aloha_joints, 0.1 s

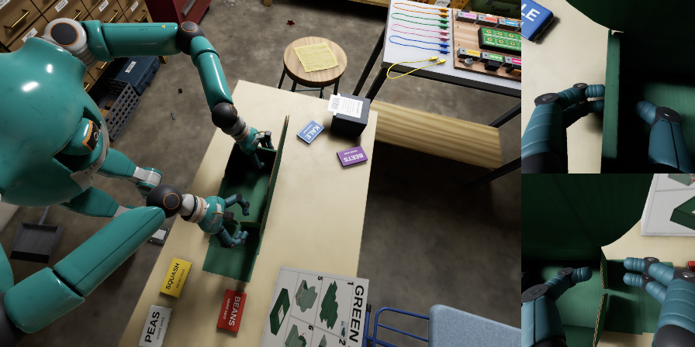R joints 120 64 -95 107 -128 56 -2, 658 -129 102, 69 10 -71, 4 -99 -10, 40, tips 0 -29 130, 12 27 131, -12 28 131. L joints 97 52 -71 91 -128 68 -24, 674 127 14, 56 -3 -83, -4 -100 1, 7, tips 0 13 130, 12 -11 131, -12 -11 131. Torso joints 385. Base. Camera 724 -275 769, -8 41 -91, 98 19 0
[1.696, 0.908, -1.246, 1.597, -2.232, 1.191, -0.416, 0.05, 0.000, 0.013, 0.130, 0.012, -0.011, 0.131, -0.012, -0.011, 0.131, 2.090, 1.108, -1.665, 1.862, -2.230, 0.978, -0.037, 0.31, 0.000, -0.029, 0.130, 0.012, 0.027, 0.131, -0.012, 0.028, 0.131, 0.385, 0.000, 0.000, 0.000]

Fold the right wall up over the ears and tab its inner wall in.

[1.699, 0.910, -1.258, 1.597, -2.233, 1.179, -0.410, 0.00, 0.000, 0.004, 0.122, 0.012, -0.003, 0.125, -0.012, -0.003, 0.125, 2.136, 1.208, -1.652, 1.811, -1.854, 0.944, -0.247, 0.32, 0.000, -0.029, 0.130, 0.012, 0.028, 0.131, -0.012, 0.027, 0.131, 0.384, 0.000, 0.000, 0.000]
